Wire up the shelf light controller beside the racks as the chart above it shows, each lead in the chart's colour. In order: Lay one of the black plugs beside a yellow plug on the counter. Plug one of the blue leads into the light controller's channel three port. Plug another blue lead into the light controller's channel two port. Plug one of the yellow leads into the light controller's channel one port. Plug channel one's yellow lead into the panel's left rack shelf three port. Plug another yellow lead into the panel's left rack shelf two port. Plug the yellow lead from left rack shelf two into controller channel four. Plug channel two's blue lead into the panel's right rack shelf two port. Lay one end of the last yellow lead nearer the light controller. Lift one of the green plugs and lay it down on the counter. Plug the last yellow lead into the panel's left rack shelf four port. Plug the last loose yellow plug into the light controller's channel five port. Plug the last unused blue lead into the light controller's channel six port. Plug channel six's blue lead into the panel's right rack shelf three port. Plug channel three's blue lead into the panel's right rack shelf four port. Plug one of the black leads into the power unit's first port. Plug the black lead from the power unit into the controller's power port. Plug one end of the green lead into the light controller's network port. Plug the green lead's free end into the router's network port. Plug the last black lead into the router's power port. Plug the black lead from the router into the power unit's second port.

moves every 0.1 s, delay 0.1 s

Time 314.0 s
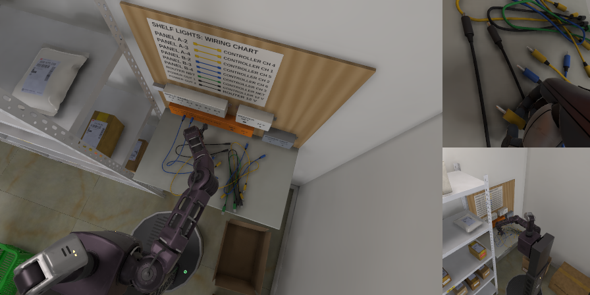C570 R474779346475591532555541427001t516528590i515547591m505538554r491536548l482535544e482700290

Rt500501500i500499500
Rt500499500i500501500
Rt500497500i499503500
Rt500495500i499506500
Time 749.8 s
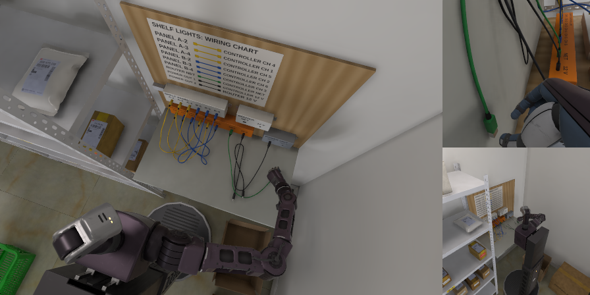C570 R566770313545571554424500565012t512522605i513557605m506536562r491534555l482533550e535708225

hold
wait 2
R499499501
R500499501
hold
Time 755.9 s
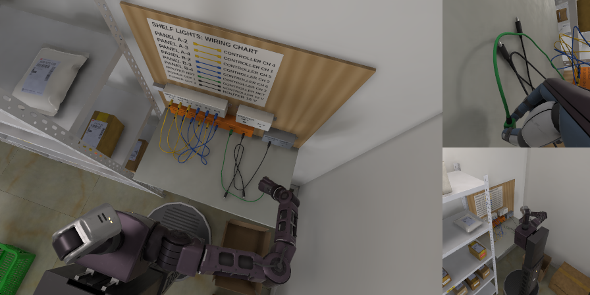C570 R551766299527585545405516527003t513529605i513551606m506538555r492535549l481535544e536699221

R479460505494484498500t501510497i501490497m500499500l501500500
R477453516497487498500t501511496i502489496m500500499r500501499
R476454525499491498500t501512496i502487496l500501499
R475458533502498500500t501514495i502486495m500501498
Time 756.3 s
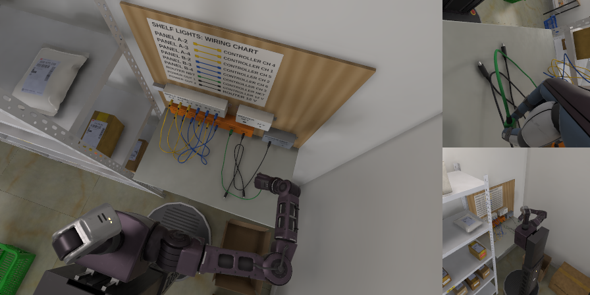C570 R543751302520588544402519506002t513529605i513551606m506537555r492536548l482535544e537697222

R474462537504503501500t502515495i503485495r499500499l500500499
R473465539506506502500t501514495i502486495
R472466540507507502500t501509497i501490497
R471469541507507503500t501508498i501492498
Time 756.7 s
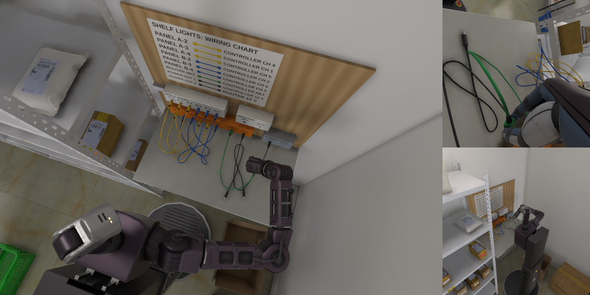C570 R534736318521585548402518511002t513529604i513551606m506538553r491536548l482535543e537702231

R471474540508507503500t501507498m500499501l500500501
R473481537511508505500t501508498r500500501
R477487533514510506500t501509497i501489496e498506510
R482493534514510507500t501511497i501488496
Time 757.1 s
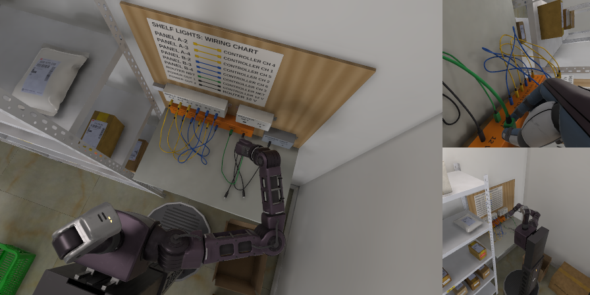C570 R523726334522580556403510524002t513529605i513551606m506537554r491536548l481535544e536706243

R488496537512509506500t501512496i502487495m500501499r500500499l500500499
R496500535507505504500t502514495i503486495
R503502528t502515495i503485495r500501499
R504502516
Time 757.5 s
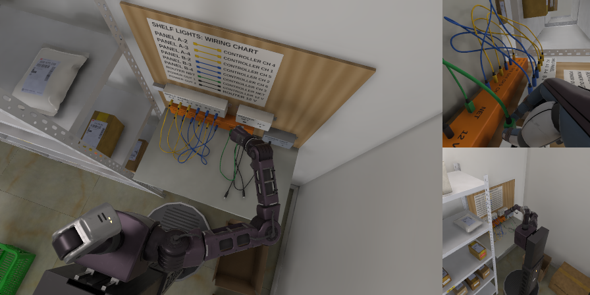C570 R520725348523574563406500534002t513529605i514550606m506538553r491536548l481535543e535710250

R501501505501500499500t502513496i501487496
Rt501509498i500491497
R499499499t501507498i500492497m500499501r500499500
Rr500499501l501500501
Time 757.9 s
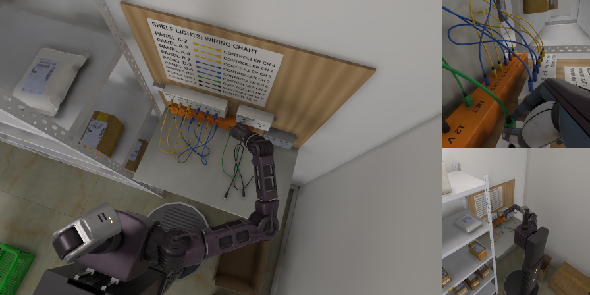C570 R521725350523573564406500534003t513529605i514551606m506538553r491536547l481535543e533711254

Rm500499502
Ri501493498r500500501l501499501
hold
hold
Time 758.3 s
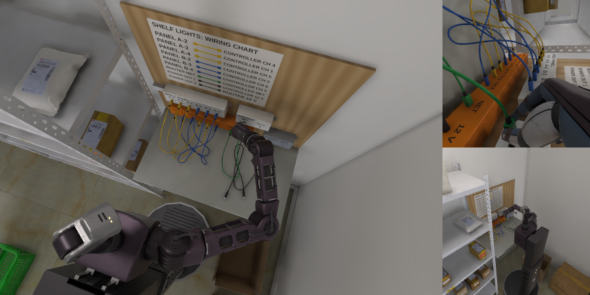C570 R521725351523573564406500534003t513528605i513551606m506537555r491536548l482534544e533711254

hold
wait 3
R500499500499502502500
R501499501497503504500
R501499501
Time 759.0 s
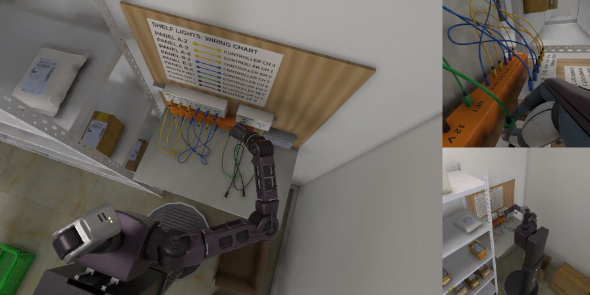C570 R522725350523574564406500535003t513529605i513551606m506537555r491536549l482534544e533711254

R500500501499501502500
hold
hold
hold
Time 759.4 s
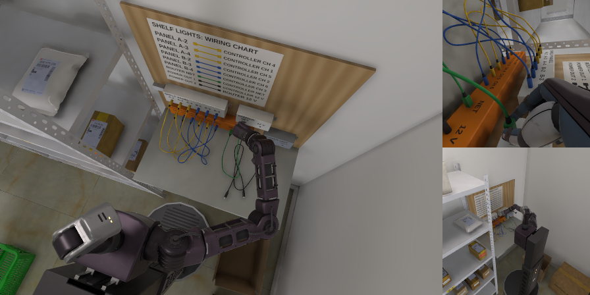C570 R522725351522576562407497537003t513529605i513551606m506537555r491536549l482534544e533711255

hold
hold
R499499499
hold
hold
R498499499
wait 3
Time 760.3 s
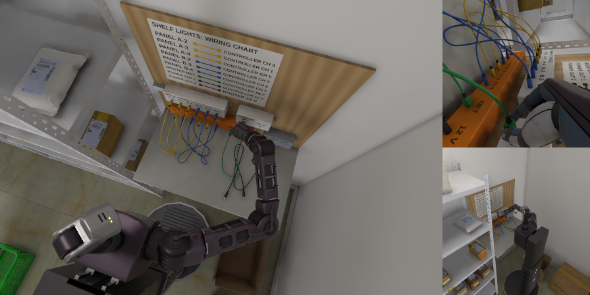C570 R522725351522576562407497537003t513529605i513551606m506537555r491536549l482534544e533711255

hold
Rt502508498r500500501l500500501
hold
R499499501
R499499502
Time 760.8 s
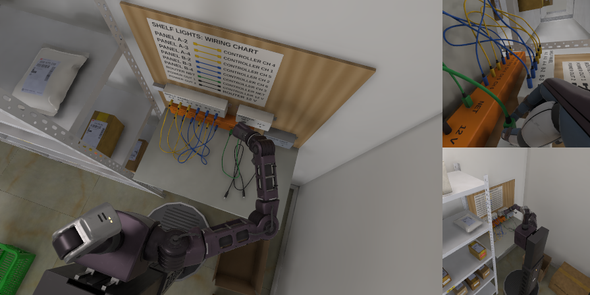C570 R522725351522576562407497537002t513529605i513551606m506537555r491536549l482534545e533711255

R499500502
R499500502
hold
R500499502
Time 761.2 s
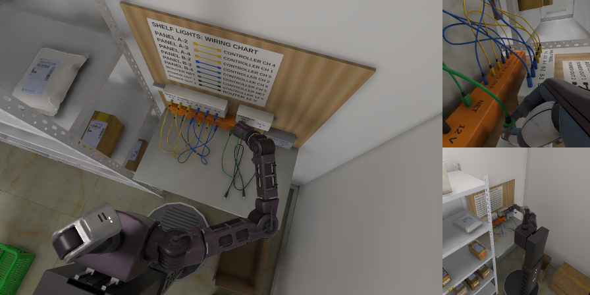C570 R522725352522576562407497537002t514529605i513551606m506537555r491536550l482534545e533712256

R500499502500499500500
R500499503500497500500
R500500503500497499500
R501500504500497499500
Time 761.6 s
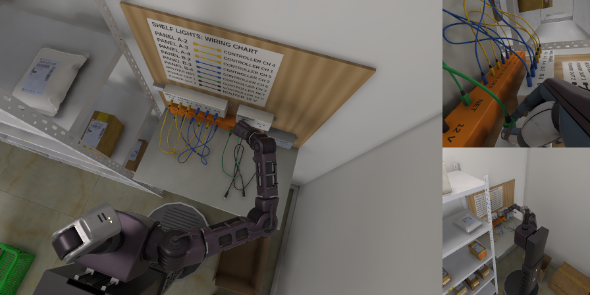C570 R523725352520576562406497534002t514529605i513551606m506537555r491536550l482534545e533712257

R501500504500496500500t500509497i501491497r500500499
R501499504t499511497i501489497m500501499l500501499
R501500504500498500500t499511496i501488496r500500498
Rt499512496i502486496m500501498l500501498
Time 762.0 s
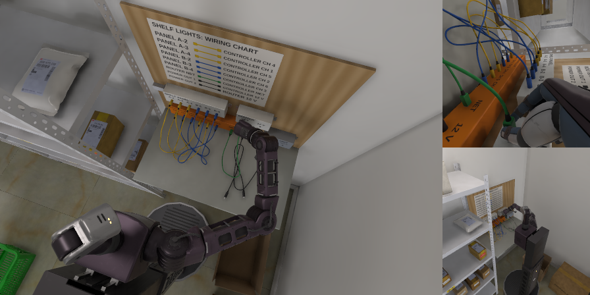C570 R523725353517576563405497530002t515530605i513551606m506537554r491536549l482534545e532712259

Rt499513495i503484494
Rr500501499
Rt499516494i503481493
Rt500525489i504474488
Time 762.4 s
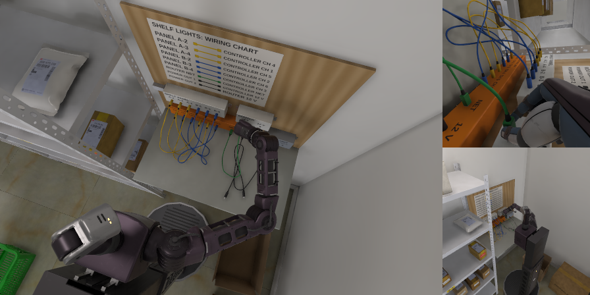C570 R523725353517576563404497529002t515529604i514551606m506538553r491536547l481535543e532712260

R501500503t501526488i505473487
R501500503500499500500
R501500504501498500500
R502500505501497500500
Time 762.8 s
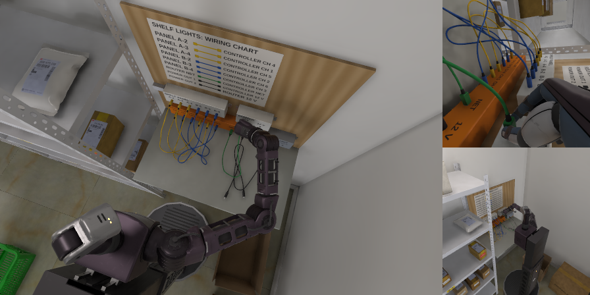C570 R523725354516576563404497528001t514530604i513550606m506538553r491536547l481535543e532712260

R503500507500496499500
R504501509500494499500
R504501510501492499500t499525488i505472486e497495513
R505501512501493500500e498491512
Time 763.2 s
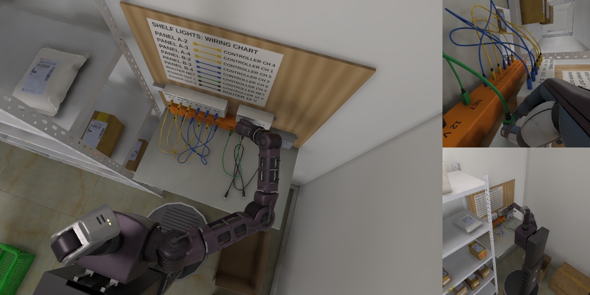C570 R524725354512576564402497521001t516531604i513551606m506538553r491536547l481535543e531711263

R505501513501495500500
hold
R502502508500501500500t499524489
R500502506500508500500
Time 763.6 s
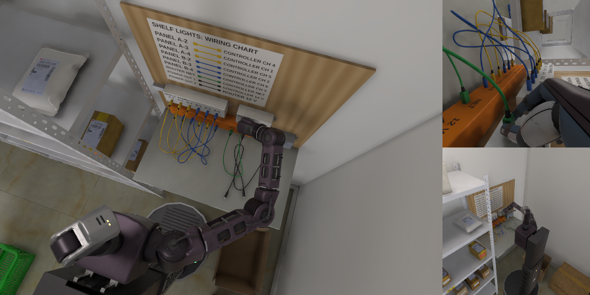C570 R525725356508575565401497515000t517532604i514551606m506538553r491536547l481535543e531709266

R498502503500514500500
R496502500500516499500
R496501498500515500500
R496501499
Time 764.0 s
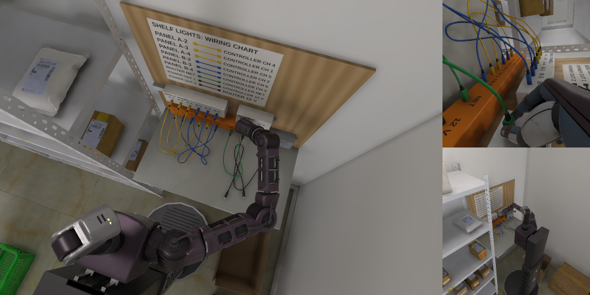C570 R524725355519576563405498531001t515530604i514550606m506538553r491536547l481535543e532710261

R497500499500504500500t502526488i504473487
R498500500t503524489i503476489
Rt503523490i503479490
Rt503515495i502486495r500500499
